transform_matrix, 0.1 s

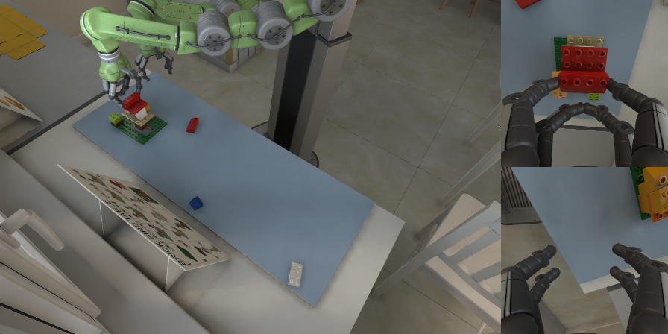R 466 -224 101, 0 1 -100, 100 -2 0, 76, tips 18 -46 147, 18 46 147, -18 46 147, -18 -46 147. L 632 -75 169, -1 1 -100, 92 40 -1, 56, tips 18 34 146, 18 -38 146, -18 -6 140, -18 4 139. Base. Camera 768 812 919, -36 -46 -81, -83 55 6
right matrix: 0.024 1.000 0.001 0.466 1.000 -0.024 0.005 -0.224 0.005 0.001 -1.000 0.101; gripper: 0.076; thumb: 0.018 -0.046 0.147; index: 0.018 0.046 0.147; middle: -0.018 0.046 0.147; ring: -0.018 -0.046 0.147
left matrix: -0.399 0.917 -0.015 0.632 0.917 0.399 0.006 -0.075 0.011 -0.011 -1.000 0.169; gripper: 0.056; thumb: 0.018 0.034 0.146; index: 0.018 -0.038 0.146; middle: -0.018 -0.006 0.140; ring: -0.018 0.004 0.139
base: 0.000 0.000 0.000

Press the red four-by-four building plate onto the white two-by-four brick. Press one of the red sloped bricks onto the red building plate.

right gripper: 0.077
left matrix: -0.398 0.917 -0.013 0.631 0.917 0.398 0.005 -0.075 0.010 -0.010 -1.000 0.169; gripper: 0.042; thumb: 0.019 -0.003 0.132; index: 0.015 0.014 0.124; middle: -0.018 0.013 0.129; ring: -0.018 -0.013 0.128
